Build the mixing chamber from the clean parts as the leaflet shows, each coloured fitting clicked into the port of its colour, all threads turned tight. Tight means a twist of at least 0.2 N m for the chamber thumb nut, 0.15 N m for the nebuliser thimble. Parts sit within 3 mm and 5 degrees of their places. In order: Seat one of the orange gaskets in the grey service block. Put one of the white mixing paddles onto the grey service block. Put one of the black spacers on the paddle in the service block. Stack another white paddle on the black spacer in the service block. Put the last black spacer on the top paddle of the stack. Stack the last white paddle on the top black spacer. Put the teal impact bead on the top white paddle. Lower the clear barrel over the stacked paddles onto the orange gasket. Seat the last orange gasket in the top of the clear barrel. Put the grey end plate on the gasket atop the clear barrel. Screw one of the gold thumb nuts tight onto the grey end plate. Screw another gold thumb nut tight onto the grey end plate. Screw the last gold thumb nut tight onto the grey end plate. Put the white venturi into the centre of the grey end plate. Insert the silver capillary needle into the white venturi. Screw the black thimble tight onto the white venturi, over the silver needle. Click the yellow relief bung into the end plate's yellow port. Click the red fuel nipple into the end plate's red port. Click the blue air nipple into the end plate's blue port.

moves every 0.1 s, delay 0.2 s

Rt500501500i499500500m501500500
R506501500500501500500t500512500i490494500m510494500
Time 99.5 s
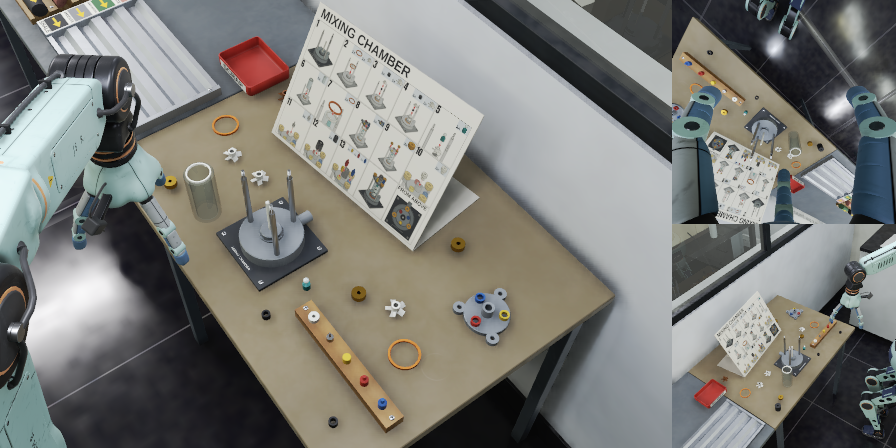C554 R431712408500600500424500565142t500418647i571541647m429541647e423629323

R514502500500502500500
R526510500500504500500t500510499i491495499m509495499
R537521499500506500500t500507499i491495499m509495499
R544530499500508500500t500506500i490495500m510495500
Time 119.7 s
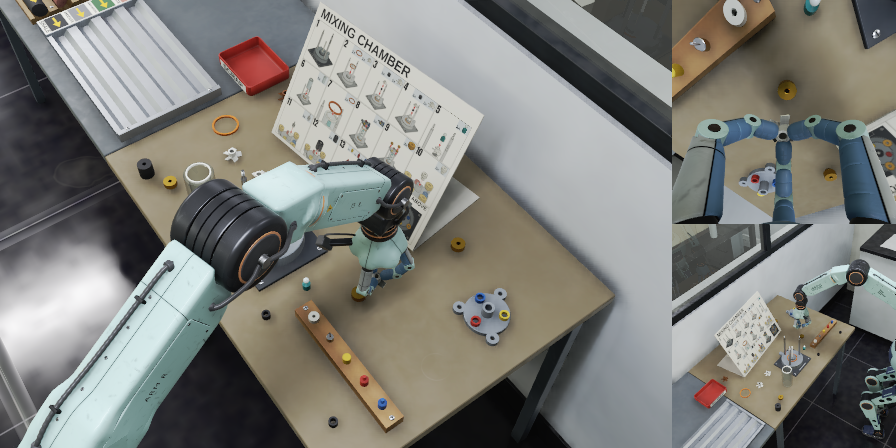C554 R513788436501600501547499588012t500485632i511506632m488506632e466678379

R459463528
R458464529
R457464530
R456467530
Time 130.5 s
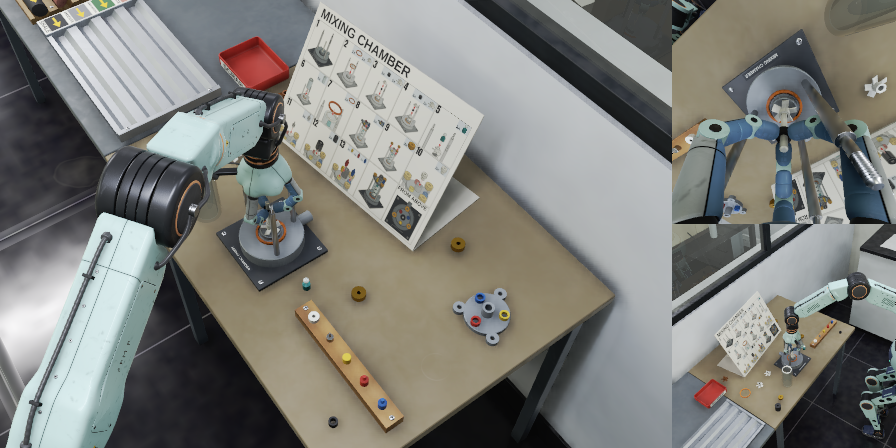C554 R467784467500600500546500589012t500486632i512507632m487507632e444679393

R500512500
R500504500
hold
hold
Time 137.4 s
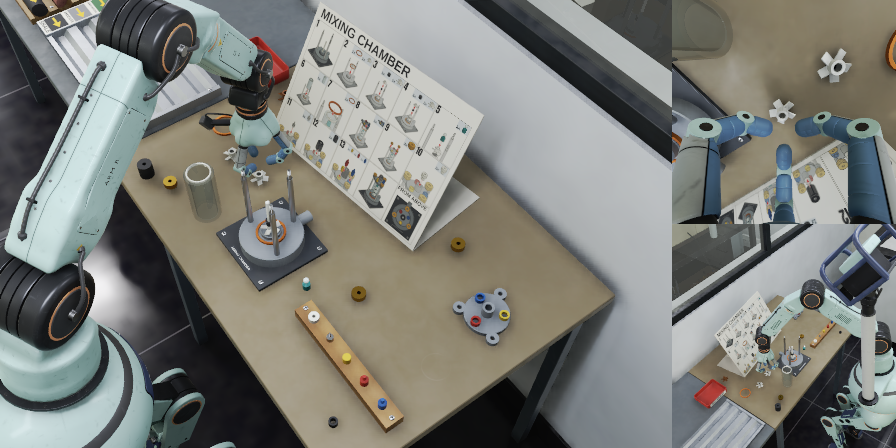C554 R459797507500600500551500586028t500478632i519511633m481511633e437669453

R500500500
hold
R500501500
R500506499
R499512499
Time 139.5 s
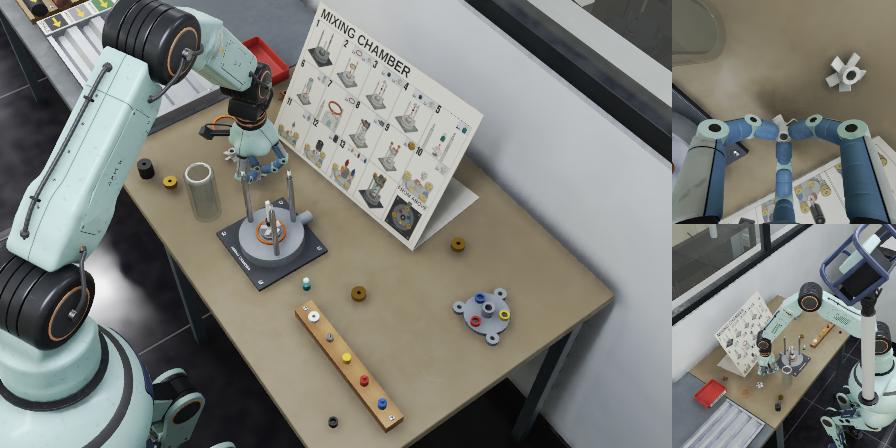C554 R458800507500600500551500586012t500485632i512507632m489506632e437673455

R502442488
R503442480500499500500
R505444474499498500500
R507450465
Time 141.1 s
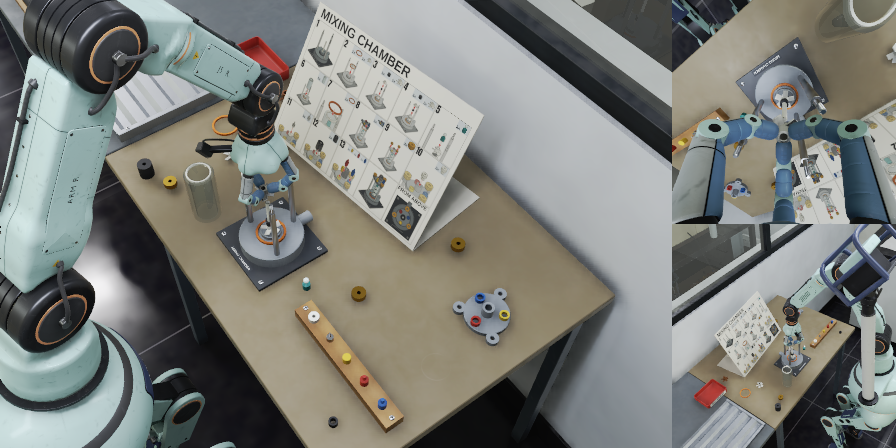C554 R466769467500600500546500589012t500485632i512507632m489506632e430641420

hold
R502508501
R504515501
R503515501
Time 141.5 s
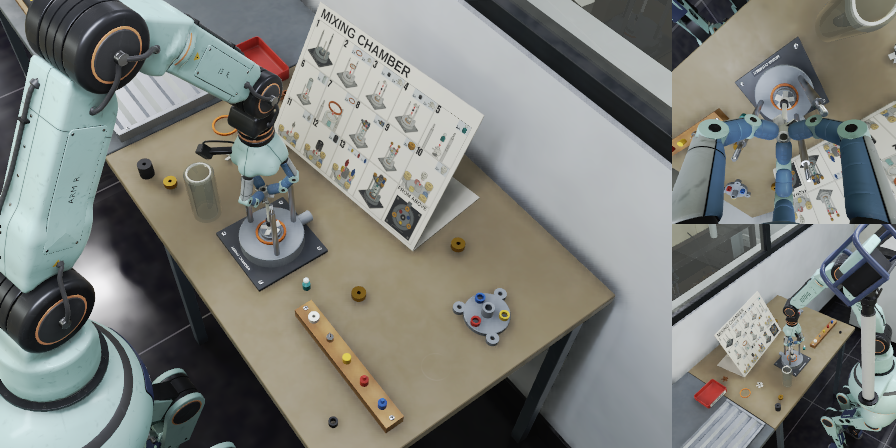C554 R466769467500600500546500589012t500485632i512507632m489506632e430642420

R501513500
R500515499
R500519500i497497498m502499499
R500523500
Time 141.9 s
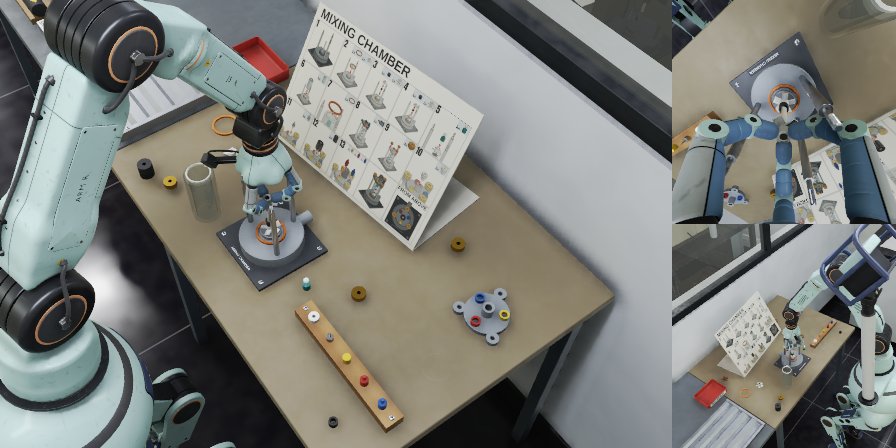C554 R468776467500600500546500589012t500485632i512507632m489506632e434645424

R500524500
R500519500
R500511500t500501499i498499498m501499499
R500504500
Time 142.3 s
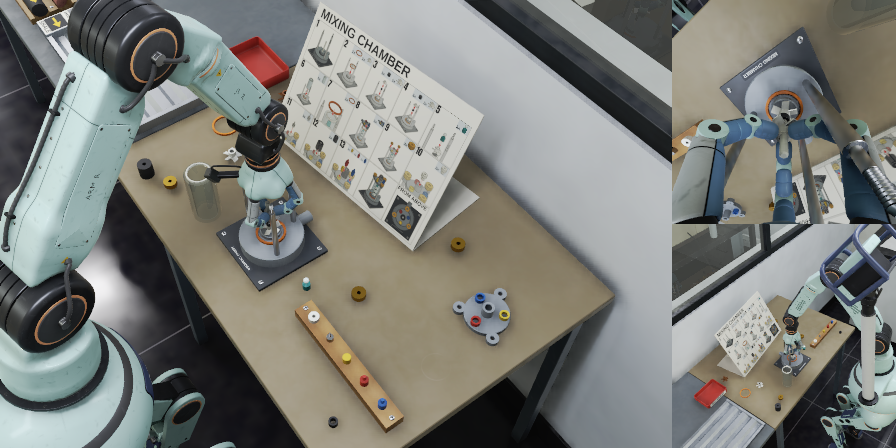C554 R467786467500600500546500589012t500485632i512506632m489506632e438649429

R500501500
hold
hold
Rt500501500i499499500
Rt500500501i500500501m501500500
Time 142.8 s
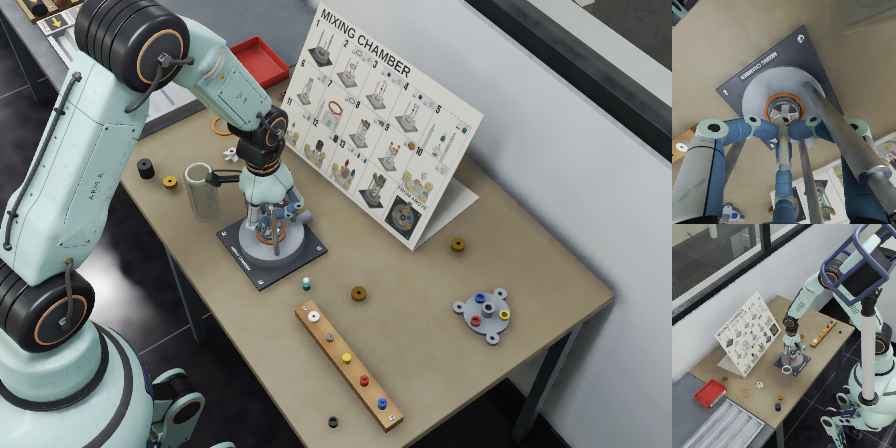C554 R467788467500600500546500589013t500485632i513507632m489506632e439651430

Rt500498500i502501500m498501500
Rt500496500i504502500m496502500
Rt500495499i504502499m496502500
Rt500497500i503502500m495503500
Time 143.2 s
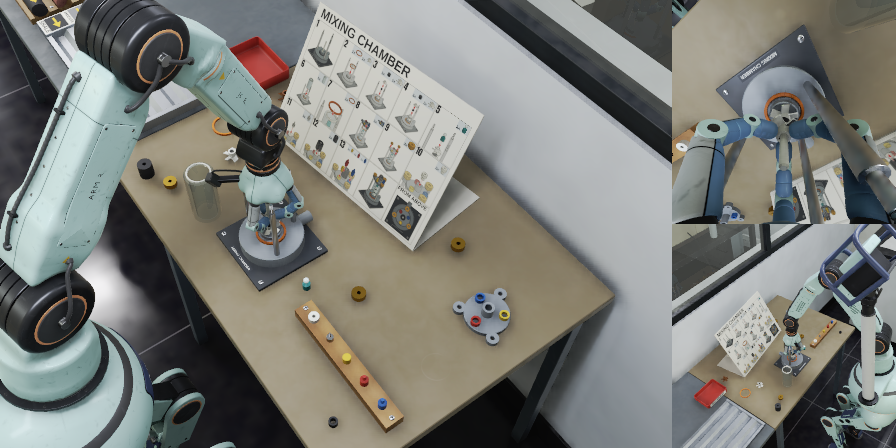C554 R467788467500600500546500589015t500483632i514507632m488507633e439651430

hold
hold
R500495500
R500486500
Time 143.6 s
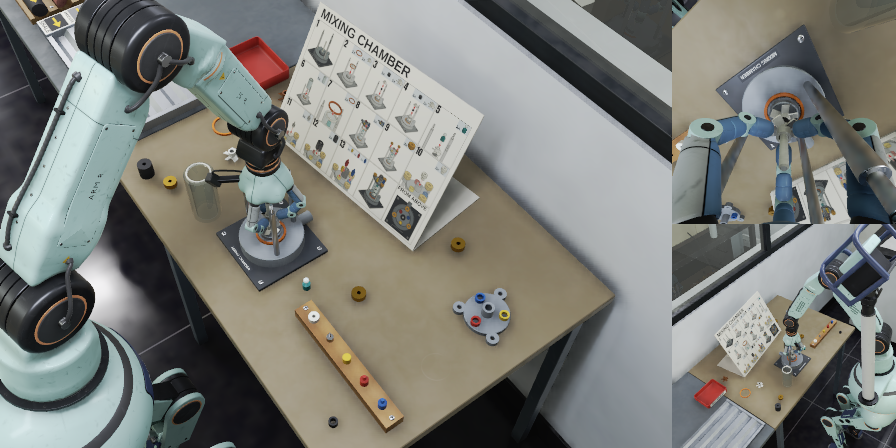C554 R467788467500600500546500589024t500479632i517509632m483510632e439651430

R500473500
R500461500
R500452500
R500448500
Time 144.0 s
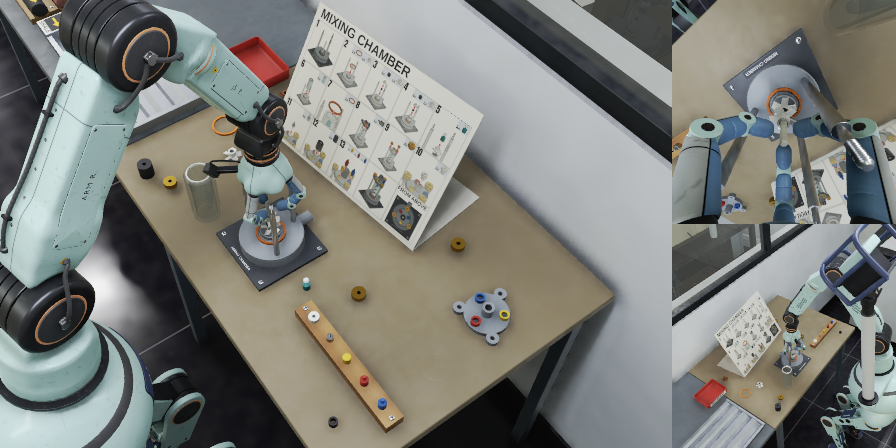C554 R468779467500600500546500589024t500480632i517509632m482510632e436647427

R502452494500501500500t500498500i502502500m499501500
R505462483
R510479468499502501500
R514495452499504501500
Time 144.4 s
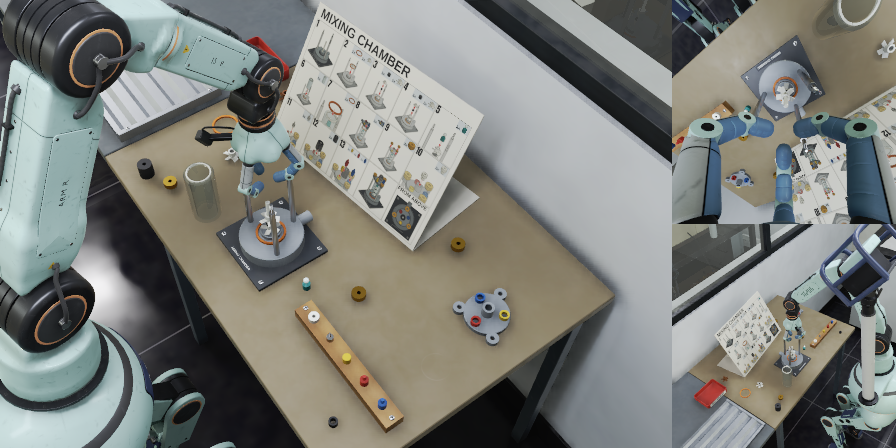C554 R468758465501600501547499588026t500479632i518510632m482511632e427638415

R517508443500505500500
R517516441500505500500
R517522442499504500500
R517526444499504499500
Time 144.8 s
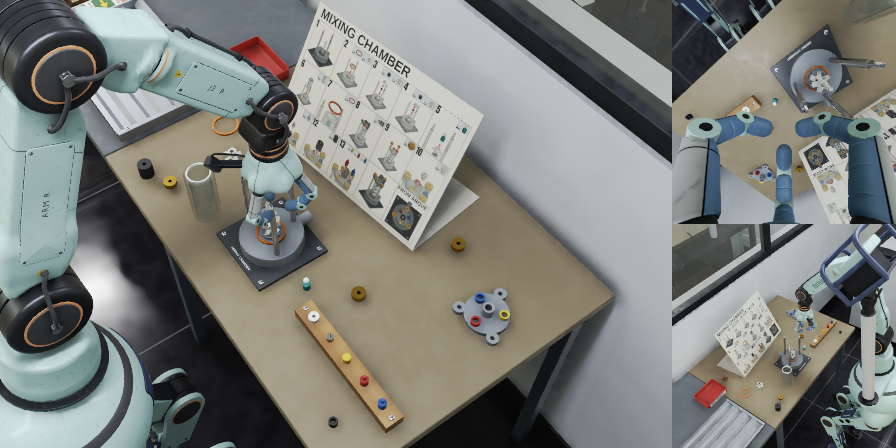C554 R474757444500600501552499586028t500478632i519511632m481511633e423635406

R517528444499505499500
R516529446499506500500
R516531446499505500500
R516532447499505499500
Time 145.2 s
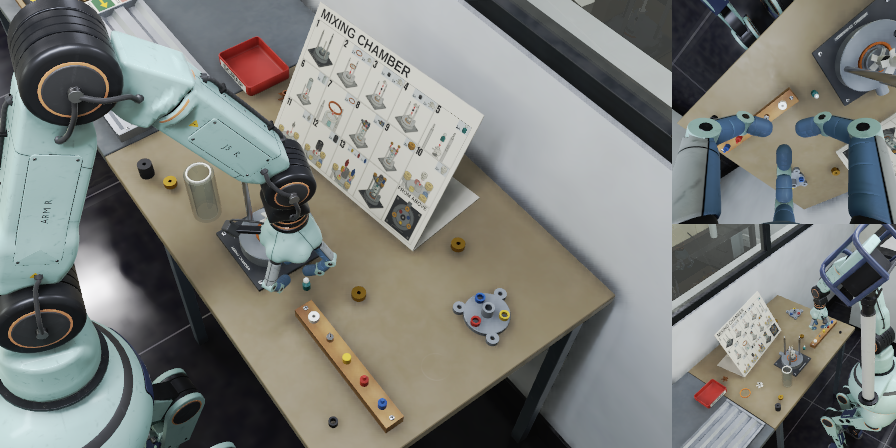C554 R482768419500600501558499582028t500478632i519511632m481511633e429636403

R516533448498505499500
R515535449498504499500
R515537451499504499500
R514538454499504499500
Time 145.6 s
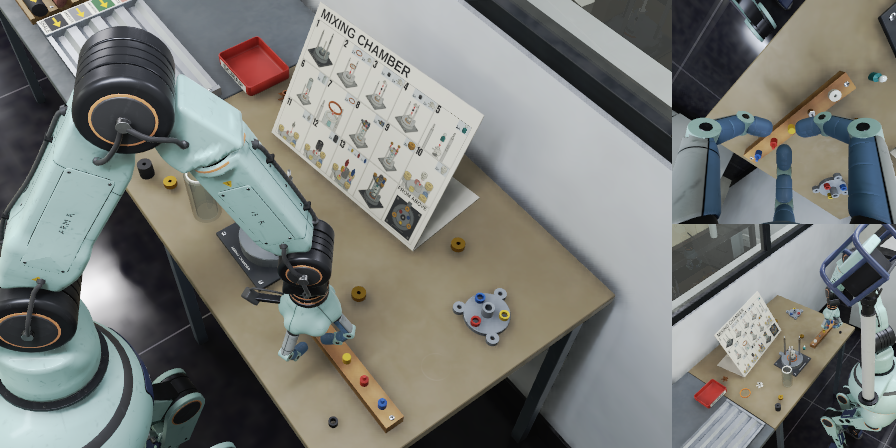C554 R489782396499600501563500577028t500478632i519511632m481511633e444642399

R511535462499503500500
R507530474499502500500
R504519486499502499500
R501509495
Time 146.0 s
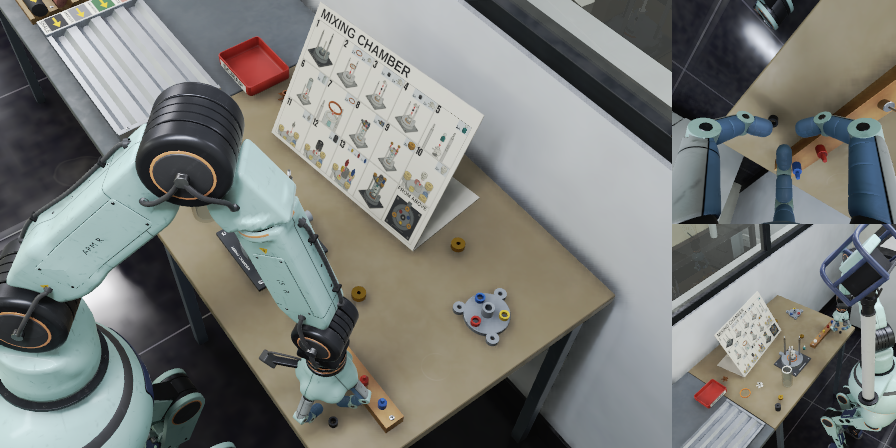C554 R494797378499600501567500574028t500478632i519511632m481511633e460653390

hold
R500500500
hold
R501504499
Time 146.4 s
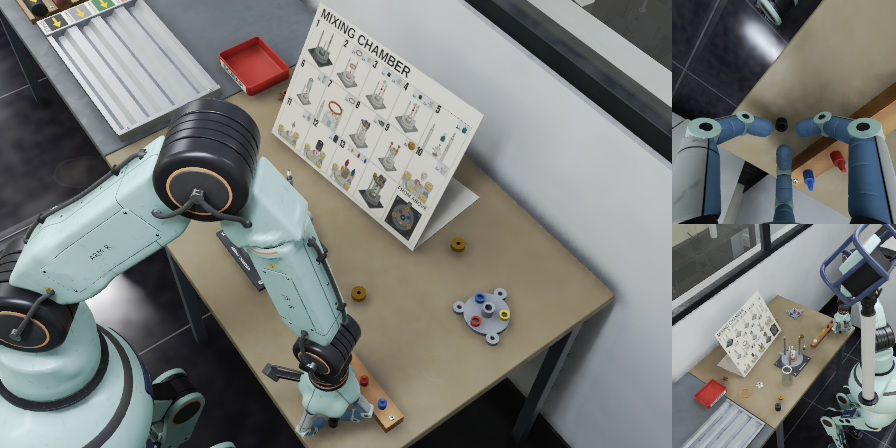C554 R495801376500600500568500573028t500478632i519511632m481511633e464657388

R503510497
R504514497
R502515498
R500512500t500506500i496498500m504497500
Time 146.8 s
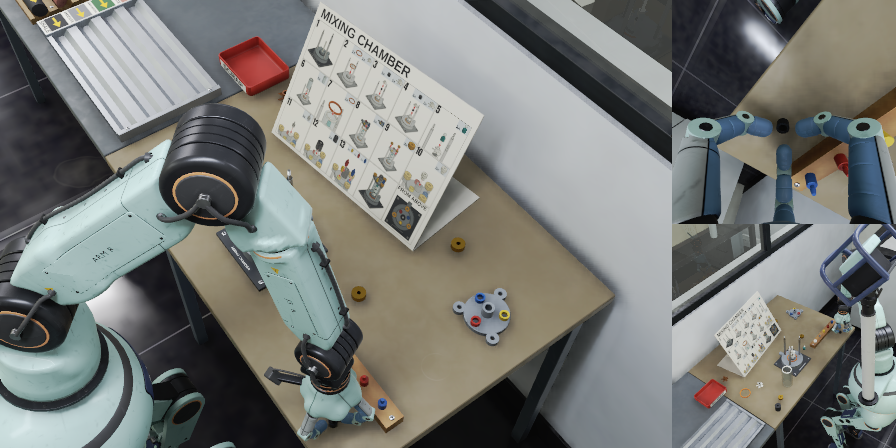C554 R496804375500600500568500573028t500478632i519511632m481511633e465659387

hold
R500502500m504497500
Rt500504500i496498500m504498500
Ri496498500m504498500
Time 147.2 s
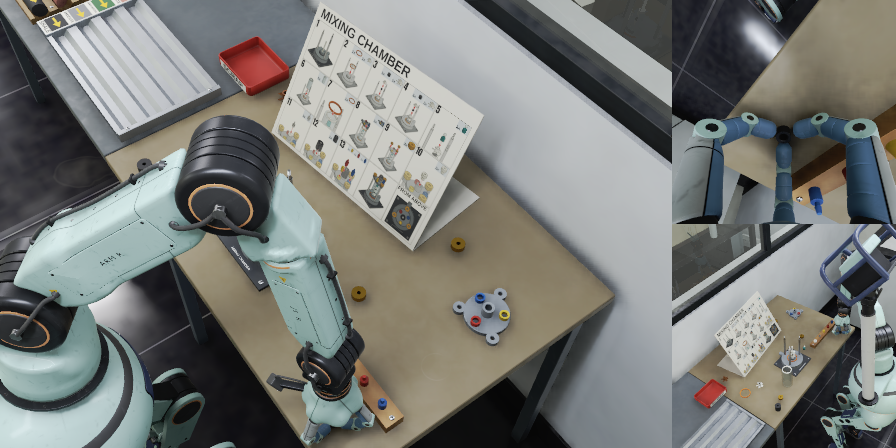C554 R496808375500600500568500573020t500483632i516510632m484509633e469663387

Rt500503500i496497500m505498500
Rt500504500i496497500m505498500
Rt500500499i499499499m502499498
Rt500501498i497498497m503498497
R500496500
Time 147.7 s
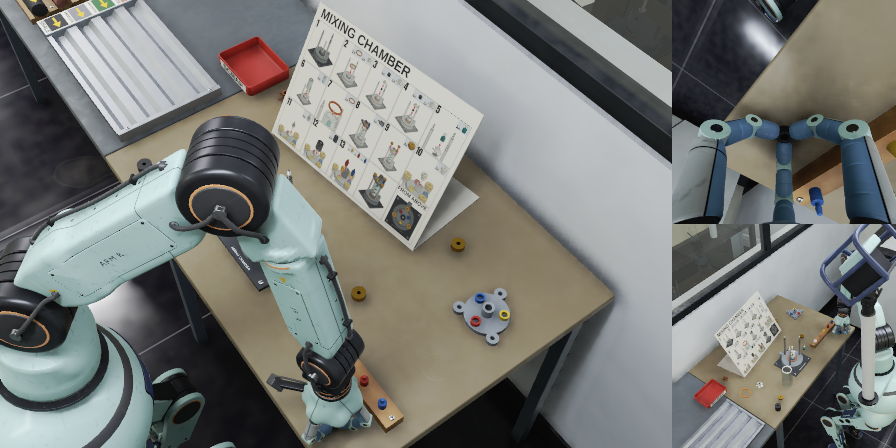C554 R496808375500600500568500573013t500486633i513508633m488507633e469663386

R500489501500499500500
R498480507
R494471517500498500500i498499499
R491465528500497500500
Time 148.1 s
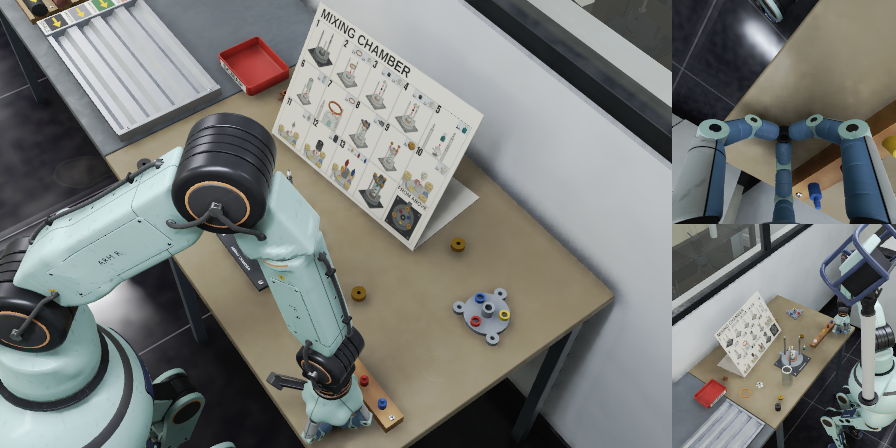C554 R496806375500600500568500574012t500485632i512507632m488506632e467661387

R488462538500497500500
R486463545500496501500
R485465549500496501500
R484468549500496501500
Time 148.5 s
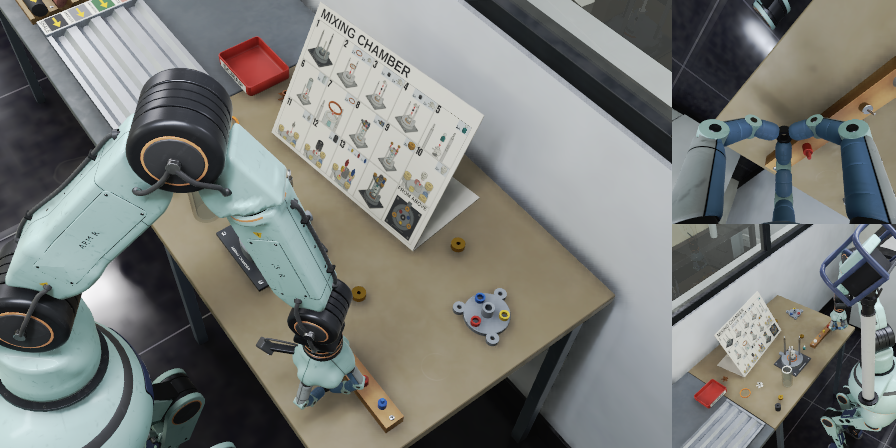C554 R492791386501600500565500576012t500485632i513507632m488506632e455650394

R484470550501495501500
R484470552501495501500
R484471553501495500500
R484474553501495500500
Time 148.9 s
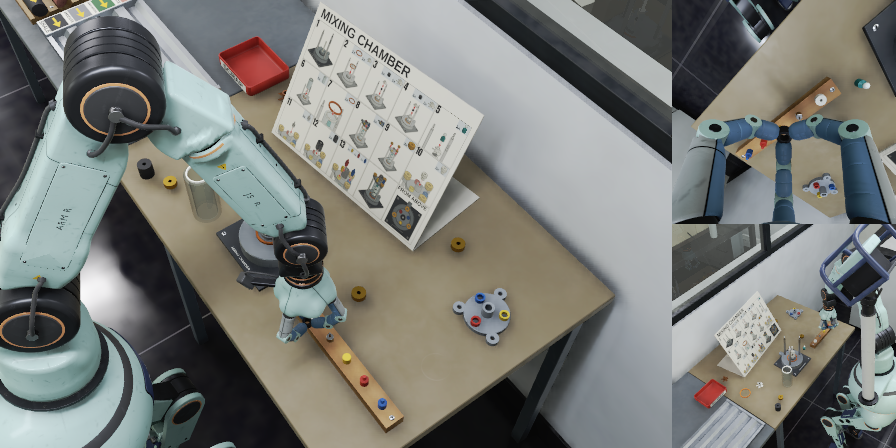C554 R485776408501600499560500580012t500485632i513507632m488506632e439640402

R483475554501495501500
R484477555501495501500
R484479556501496501500
R483482557501496501500
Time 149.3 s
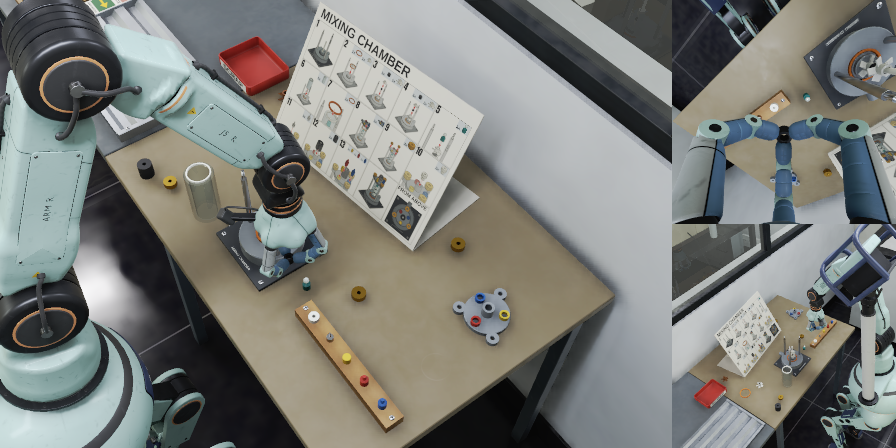C554 R478764431501600499554500584012t500485632i513507632m488506632e427636405

R482486558501496501500
R485495550501496501500
R489506538
R493517524501499501500
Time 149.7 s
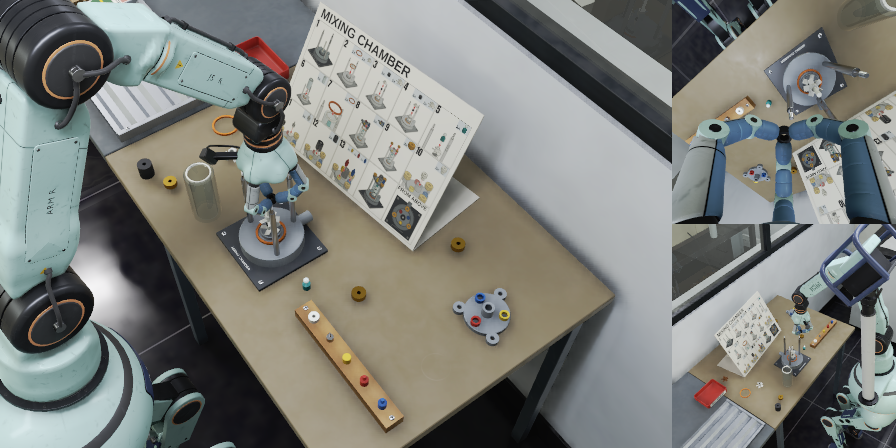C554 R470756456501600499549500587012t500485632i513507632m488506632e424636410

R497526511501499501500
R500529503
R501527500
R500520499
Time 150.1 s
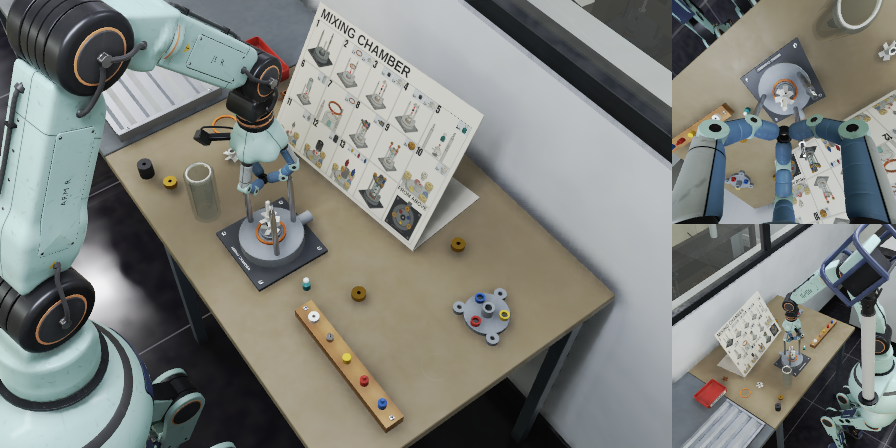C554 R467762467500600499546501589012t500485632i513507632m488506632e428640418

hold
hold
R500500500
hold
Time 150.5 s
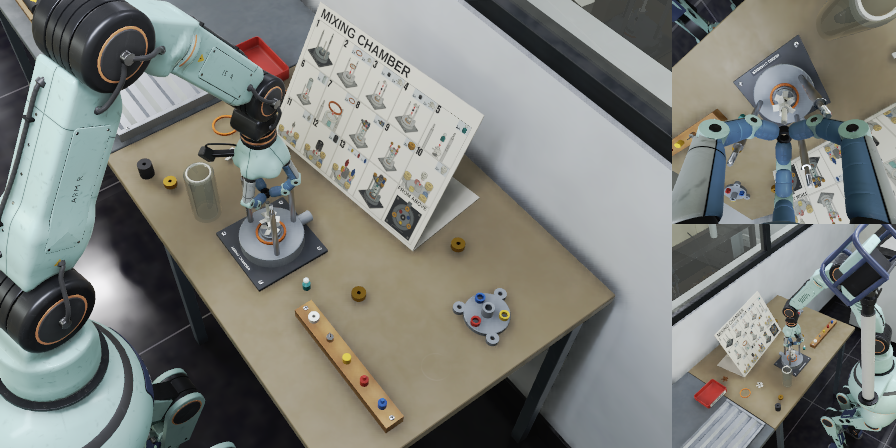C554 R467771467500600500546500589012t500485632i513507632m488506632e431643421

R500504501
R500511500
R501514500
R501513500
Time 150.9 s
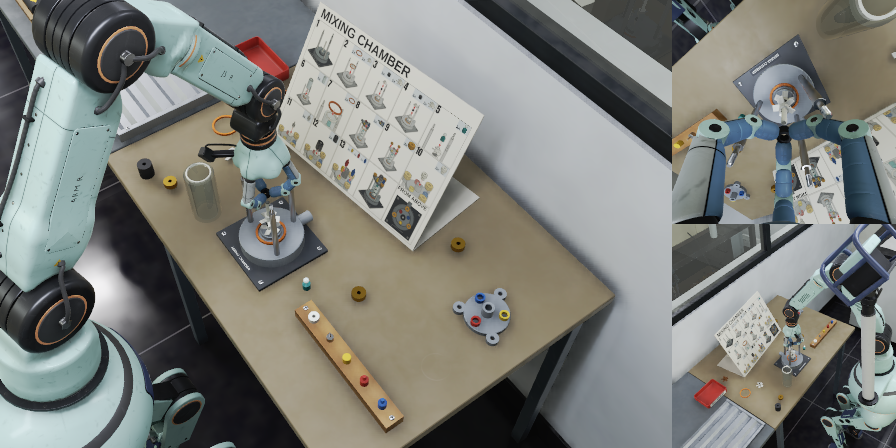C554 R467771467500600500546500589012t500485632i513507632m488506632e432643422

R500511500
R499512500
R500514500
R500516500i497498498m502498498
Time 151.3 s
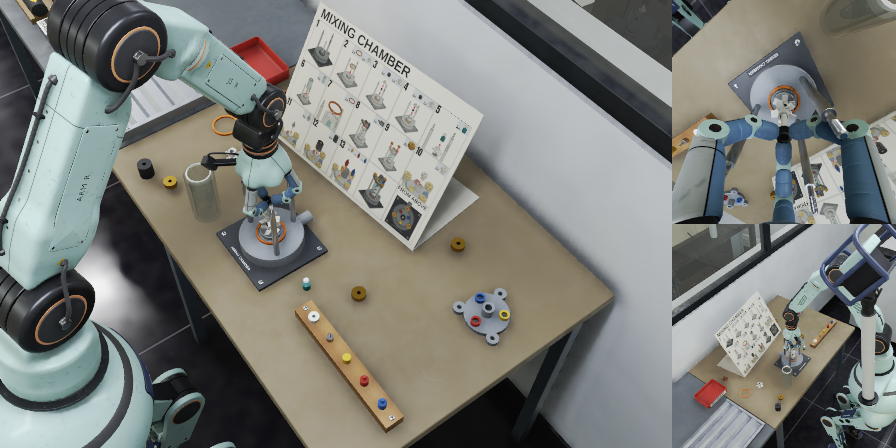C554 R467777467500600500546500589012t500485632i513507632m488506632e434645425

R500515500
R500511500
R500506500
hold
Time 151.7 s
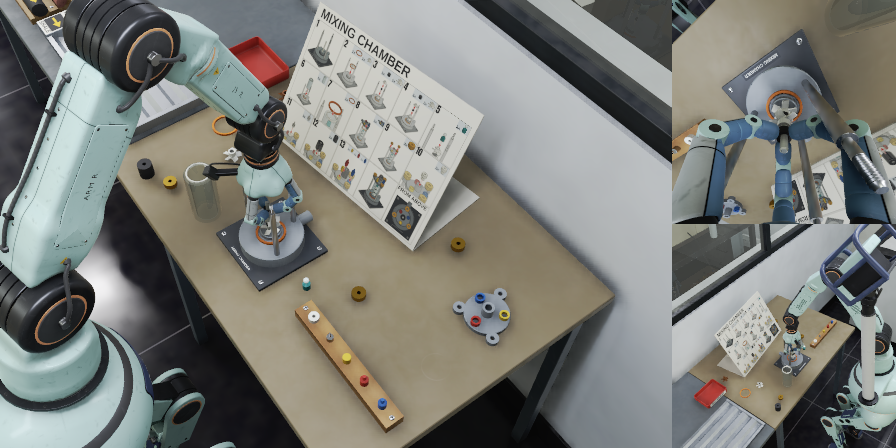C554 R467784467500600500546500589012t500485632i513507632m488506632e437649428

hold
Rt500501500i498499499m501499500
Ri499500500m501500500
Rt500499500i501501500m499501500
Rt500497500i503502500m497502500
Rt500495500i504502500m496502500
hold
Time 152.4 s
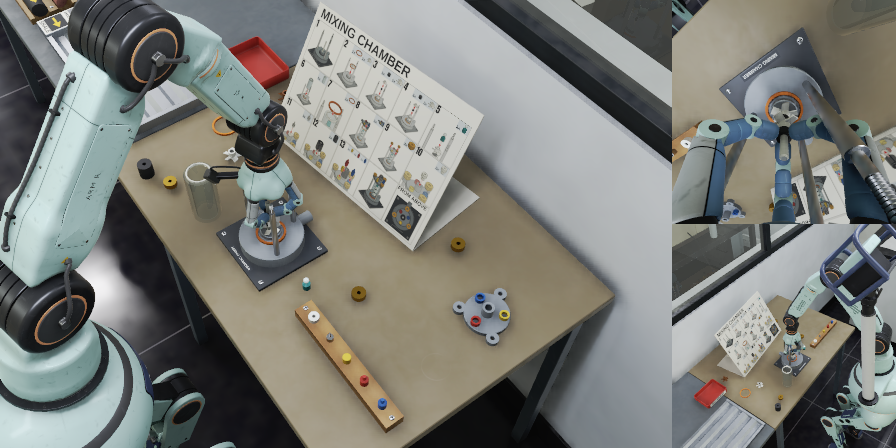C554 R467785467500600500546500589013t500485632i513508632m488506632e438650429

Rm497502500
Rm498502500
R500499500i501501500
R500491500t500499501i501501501
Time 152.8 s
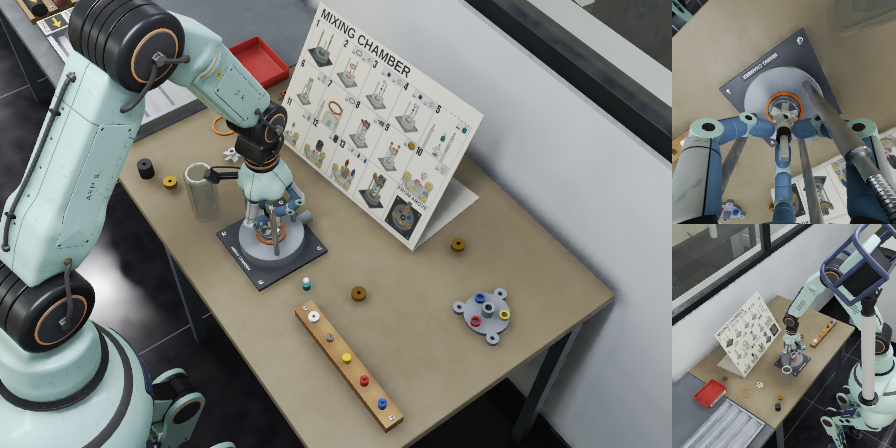C554 R467785467500600500546500589022t500480632i516510632m483508632e438650429

R500481500
R500468500
R500457500
R500452501m500501500
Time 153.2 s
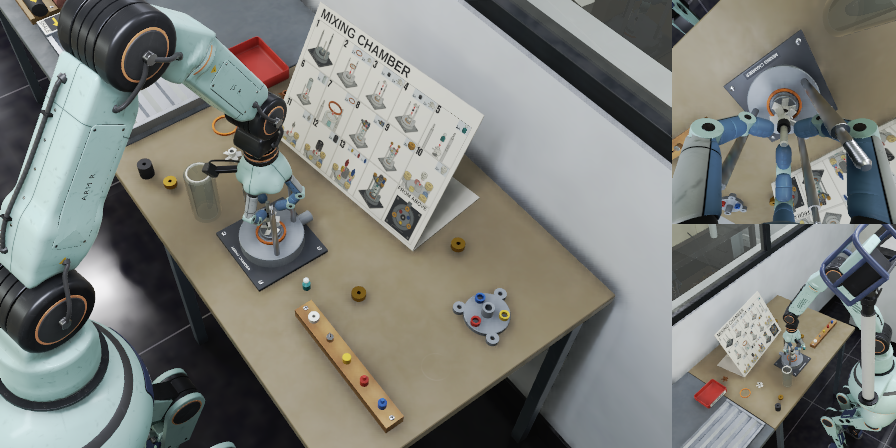C554 R467779467500600500546500589025t500479633i517510633m483510632e436647427

R499454503t500499500i502501500m498501500
R494466514
R489481527
R483497541
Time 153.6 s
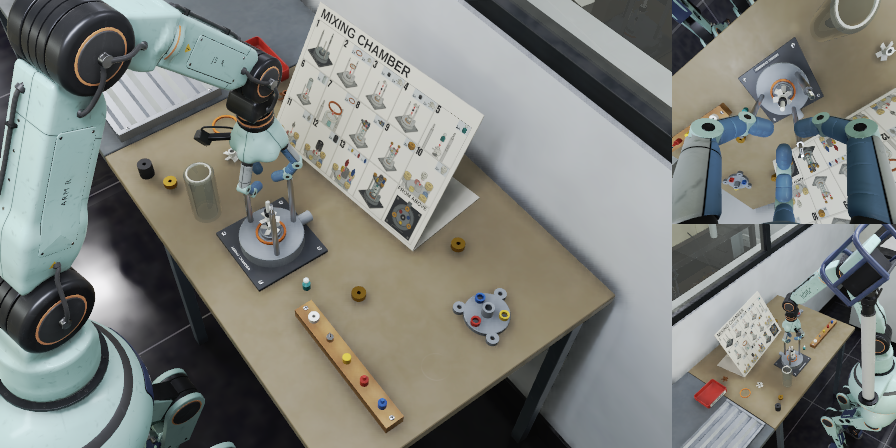C554 R467759468500600501546499589026t500479633i518511633m482510632e427639417

R479510551
R478521554
R479527552
R480532549
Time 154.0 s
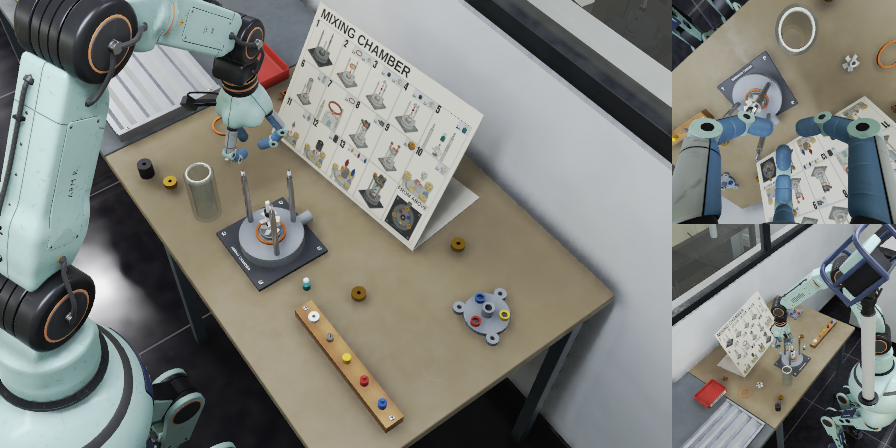C554 R459759487500600499546500589028t500478633i519511633m481511632e427642424

R480536548
R482540545
R483545542
R486548534
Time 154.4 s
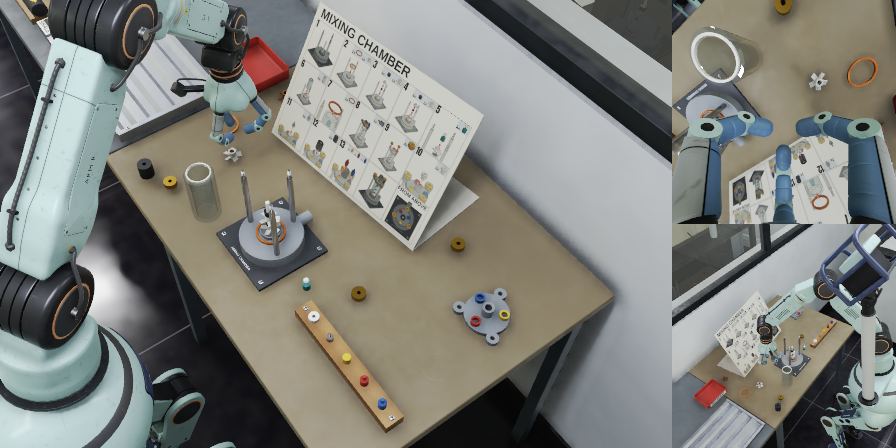C554 R450773508500600499546501589028t500478633i519511633m481511632e428654442

R490548526
R494541516
R497532507
R500517502
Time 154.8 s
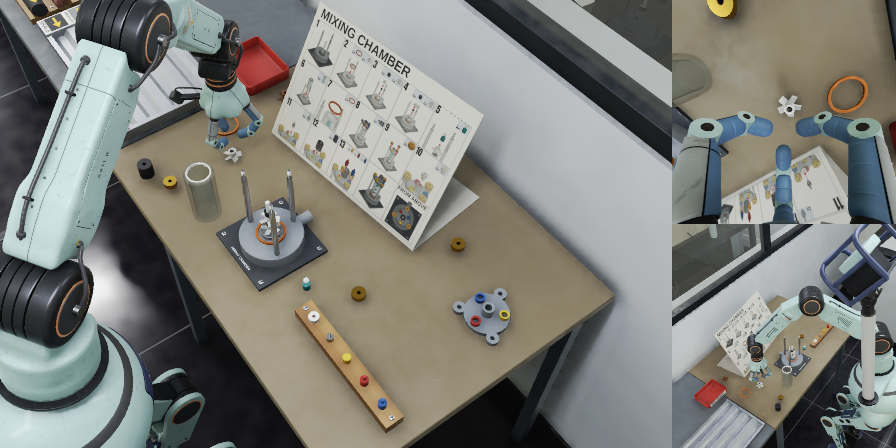C554 R444793522500600499546501589028t500478633i519511633m481511632e428670458

hold
hold
hold
R499506500
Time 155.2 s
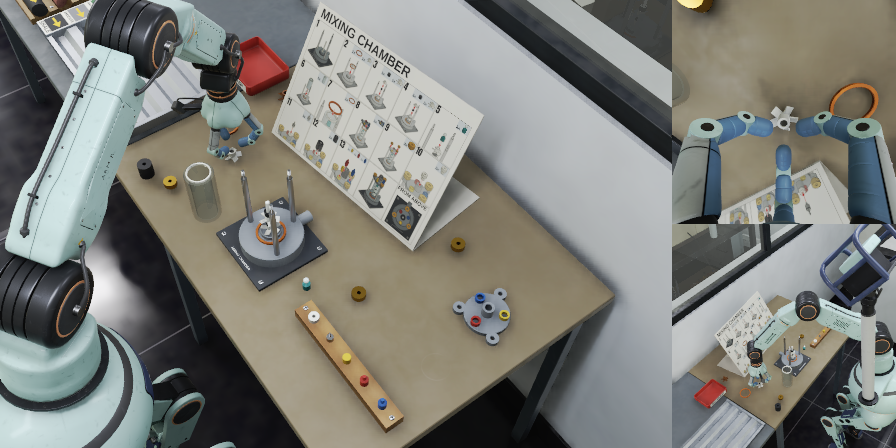C554 R444800523500600500546500589028t500478633i519511633m481511632e429676462

R498513500
R499514500
R500512500t500506500i496497500m504498500
R500508500
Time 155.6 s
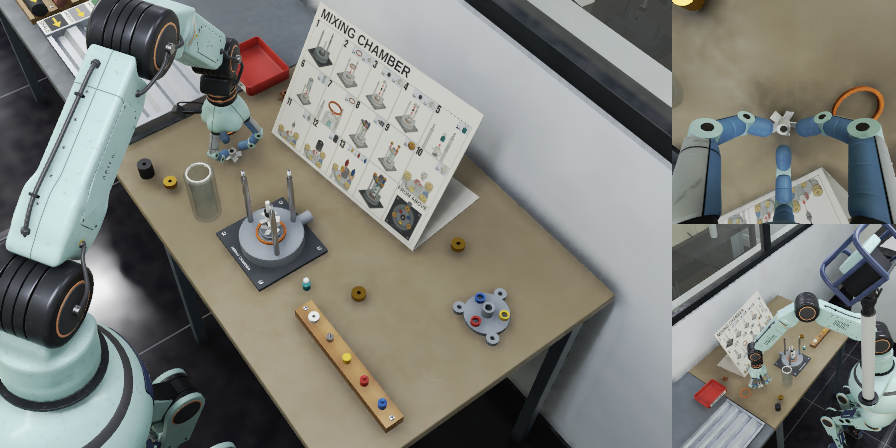C554 R443803523500600500546500589028t500478633i519511633m481511632e429678463

Ri496497500m504498500
Rt500504500i495497500m504498500
Rt500504500i495498500m504498500
Rt500504500i495498500m504498500
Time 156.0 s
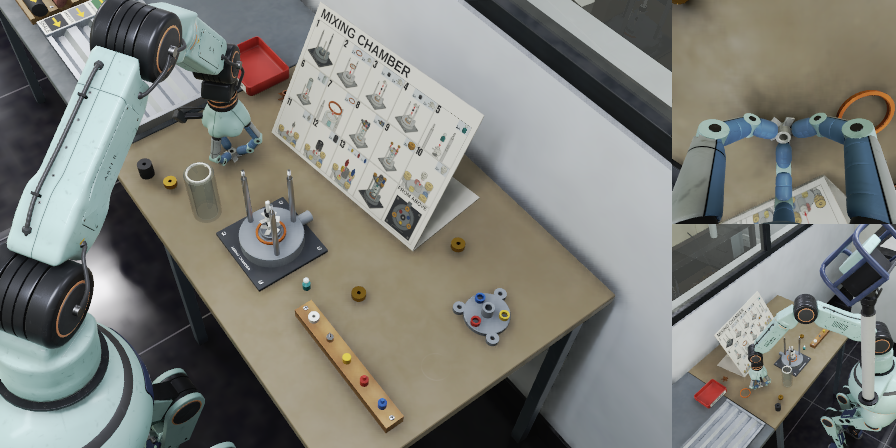C554 R443806523500600500546500589018t500484633i515509633m484509632e429680464

Rt500502500i499500500m500501500
Rt500501498i497498497m503499498
R500501500i496497496m504498497
Rt500502498i495497497m505497497
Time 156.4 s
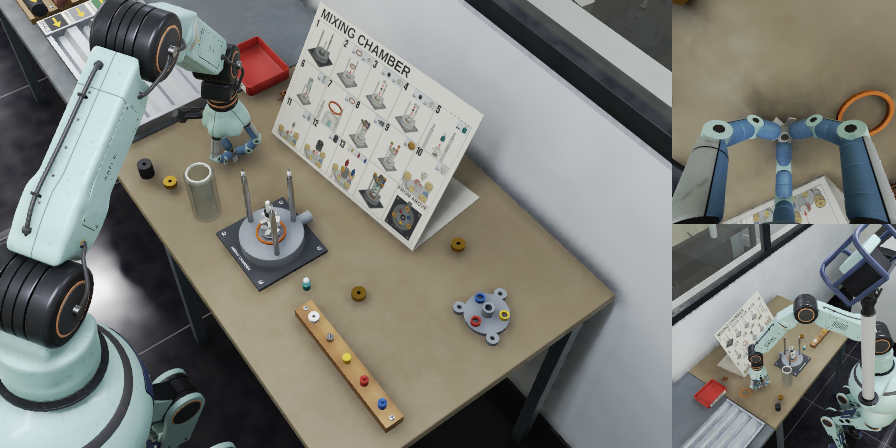C554 R443806523500600500546500589013t500487633i513508634m486508633e429680464

hold
R500496500m504498498
R500488499i496498498
R501477498
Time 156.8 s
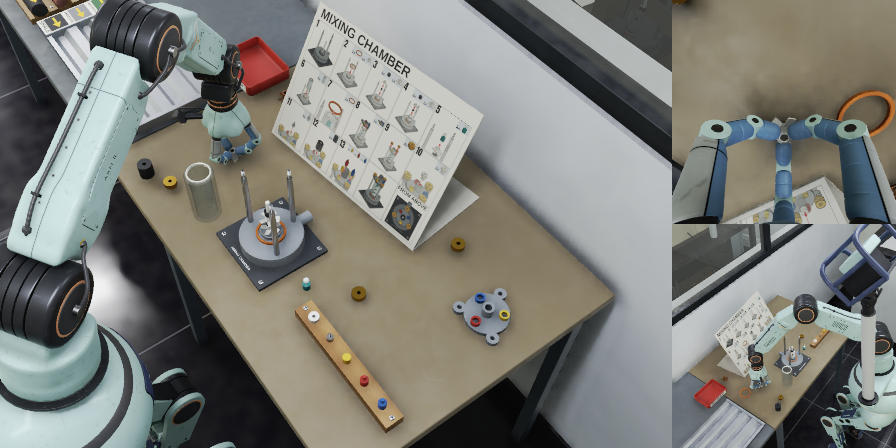C554 R443806523500600500546500589012t500487632i512506633m487507632e429680464

R502465495
R504456489
R508449481
R512448472
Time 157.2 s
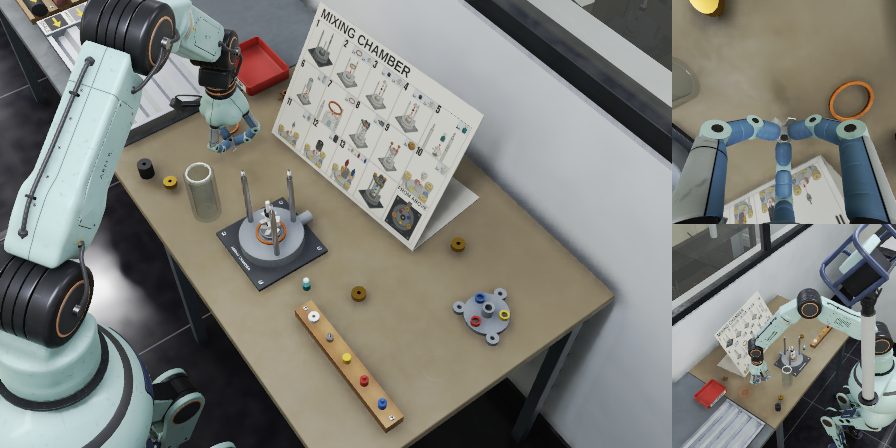C554 R444794521500600500546500589012t500487632i512506633m487507632e428673460

R514453465
R517457460
R519461455
R520466451
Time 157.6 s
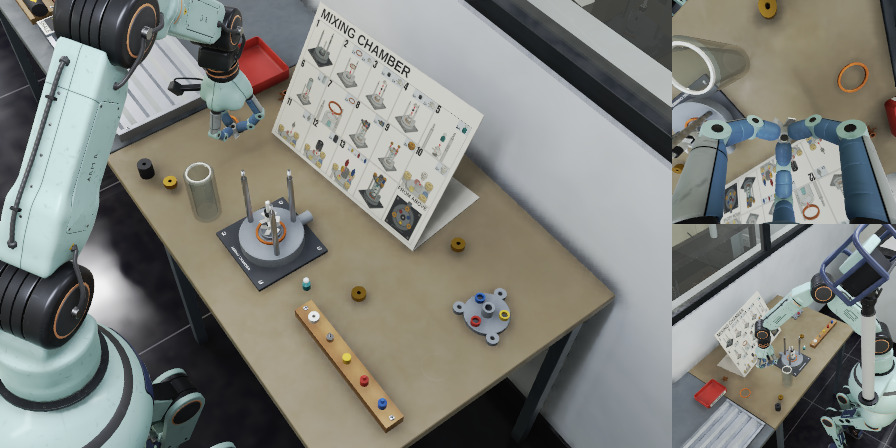C554 R449772508500600501546499589012t500487632i512506633m487507632e428657446

R521471449
R522477447
R523483446
R520493452
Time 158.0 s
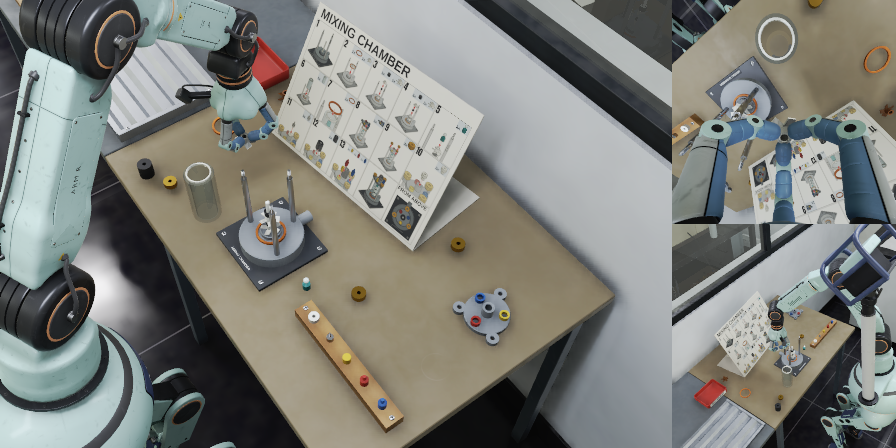C554 R458758487500600501546499589012t500487632i512506633m487507632e427643427

R517503462
R511514477
R505524490499500499500
R501529497
